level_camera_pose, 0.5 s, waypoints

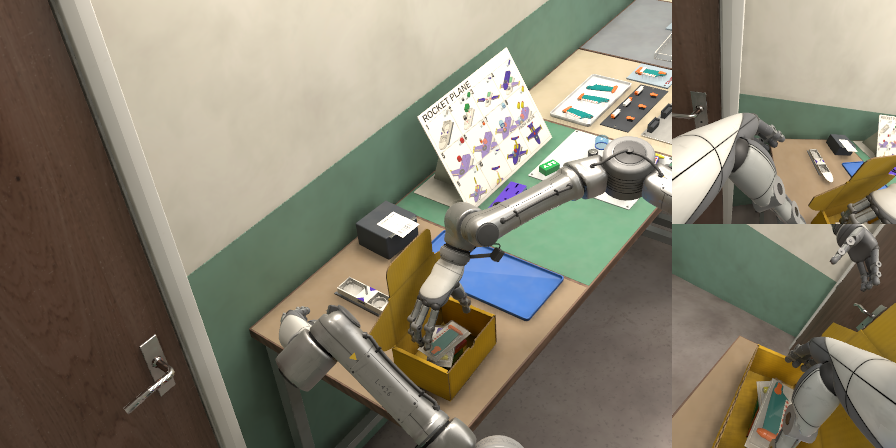R 48 1307 1256, 5 99 -10, -77 -3 -64, 104, tips 8 -17 129, 25 120 131, 7 120 131, -11 120 127. L -180 1114 1103, 46 67 58, 78 0 -62, 104, tips 9 10 133, 25 -112 135, 7 -113 135, -11 -113 131. Base. Camera 2218, -9 62 78, 99 15 0
R512827564505599490423497436104t500500500i500500500m500500500r500500500 L455778526546567558578500438104t500500500i500500500m500500500r500500500 B500500500

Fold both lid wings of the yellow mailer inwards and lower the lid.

R513822563505599490423497436104i500500499
